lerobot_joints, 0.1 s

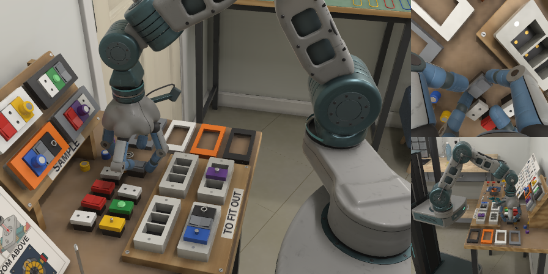R joints 48 -74 24 104 0 52 -81, 519 47 883, 0 0 -100, -30 95 0, 48, tips 0 -33 129, 27 0 159, 0 34 127, -28 0 159. Torso joints 554. Base. Camera 37 584 1453, 41 -70 -58, -86 -51 0
{"j1.pos": 47.9, "j2.pos": -74.3, "j3.pos": 23.7, "j4.pos": 104.1, "j5.pos": 0.4, "j6.pos": 52.2, "j7.pos": -81.2, "grip.pos": 30, "thumb_x.pos": 0.0, "thumb_y.pos": -32.9, "thumb_z.pos": 128.5, "index_x.pos": 27.1, "index_y.pos": 0.0, "index_z.pos": 159.1, "middle_x.pos": 0.0, "middle_y.pos": 33.7, "middle_z.pos": 127.5, "ring_x.pos": -28.0, "ring_y.pos": 0.0, "ring_z.pos": 159.1, "t1.pos": 553.7, "forward.pos": 0.0, "left.pos": 0.0, "turn_left.pos": 0.0}

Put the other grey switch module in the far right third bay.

{"j1.pos": 48.1, "j2.pos": -74.6, "j3.pos": 22.1, "j4.pos": 104.4, "j5.pos": 0.4, "j6.pos": 53.4, "j7.pos": -81.1, "grip.pos": 30, "thumb_x.pos": 0.0, "thumb_y.pos": -33.0, "thumb_z.pos": 128.6, "index_x.pos": 20.6, "index_y.pos": 0.0, "index_z.pos": 157.2, "middle_x.pos": 0.0, "middle_y.pos": 33.1, "middle_z.pos": 127.7, "ring_x.pos": -21.3, "ring_y.pos": 0.0, "ring_z.pos": 157.1, "t1.pos": 553.7, "forward.pos": -0.1, "left.pos": 0.0, "turn_left.pos": 0.0}
